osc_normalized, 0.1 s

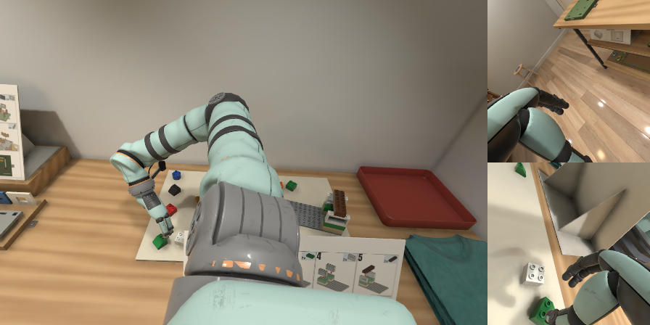R 265 -475 879, 0 1 -100, -72 69 0, 43, tips 13 12 104, 20 67 105, 5 67 106. L 307 152 921, -5 0 -100, -100 0 5, 81, tips 13 10 103, 18 -89 104, 3 -89 105. Base. Head -84 38. Camera 35 -88 1446, 4 -78 -62, -99 -11 7

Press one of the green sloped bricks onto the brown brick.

[0.019, 0.007, -0.031, -0.002, -0.001, 0.019, -0.07, 0.000, 0.000, 0.000, 0.000, 0.000, 0.000, 0.000, 0.000, 0.000, 0.000, 0.000, 0.000, 0.000, 0.000, 0.000, -1.00, 0.000, 0.000, 0.000, 0.000, 0.000, 0.000, 0.000, 0.000, 0.000, 0.000, 0.000, 0.000, 0.000, 0.000]
